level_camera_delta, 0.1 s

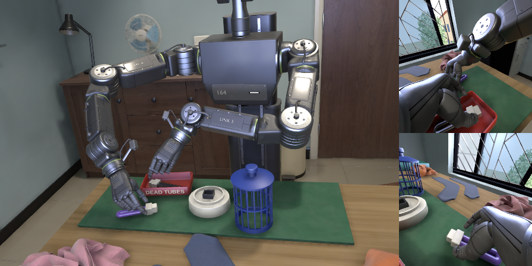R -203 543 814, 51 86 5, 9 1 -100, 26, tips 13 13 105, 13 67 105, 5 36 62, -8 34 55, -18 33 50. L -182 505 937, -48 85 19, 37 0 93, 26, tips 12 -13 105, 12 -66 105, 5 -36 62, -8 -33 56, -18 -33 50. Camera 1357, -4 39 92, 100 9 0

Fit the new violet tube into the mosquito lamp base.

R507512500500500500501t500499500i500501500m500500501r500500500l500499499 L500500500500500500501t500501500i500500500m500499500r500500500l500500499
